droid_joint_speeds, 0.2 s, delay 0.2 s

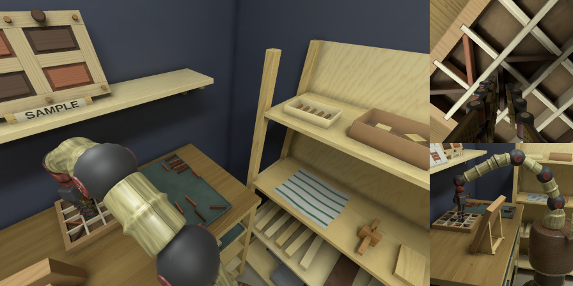R joints 6 28 23 68 0 61 -30, 717 -76 55, -1 0 -100, 41 -91 0, 13. Torso joints 123. Base. Camera 23 113 771, 38 -71 -59, -88 -48 1

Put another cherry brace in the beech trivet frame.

[0.17, -0.35, 0.12, 0.35, 0.00, -0.12, 0.20, 0.90, 0.000, 0.000, 0.000, 0.00]
